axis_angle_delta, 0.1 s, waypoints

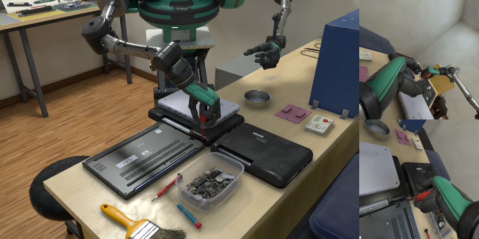R 582 5 97, 3 -6 -100, 13 99 -6, 9, tips 15 33 124, 24 58 125, 6 58 124, -10 43 56, -22 42 51. L 363 211 207, 37 -93 -2, -93 -36 -3, 42, tips 15 -18 124, 23 -75 126, 6 -75 125, -10 -40 66, -21 -39 60. Base. Camera 1373 -137 584, -85 8 -51, 11 99 -2

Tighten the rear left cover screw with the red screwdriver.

right position: 0.0 -0.1 -0.3; rotation: -0.01 0.02 -1.00 20.1; gripper: 0.1; thumb: 0.0 1.5 -0.5; index: -0.1 -0.5 -0.2; middle: 0.0 -0.9 -0.4; ring: 0.0 0.0 0.0; little: 0.0 0.0 0.0
left position: 0.0 -0.1 0.0; gripper: 4.2; thumb: 0.0 0.0 0.0; index: 0.0 0.0 0.0; middle: 0.0 0.0 0.0; ring: 0.0 0.0 0.0; little: 0.0 0.0 0.0
base: 0.0 0.0 0.0
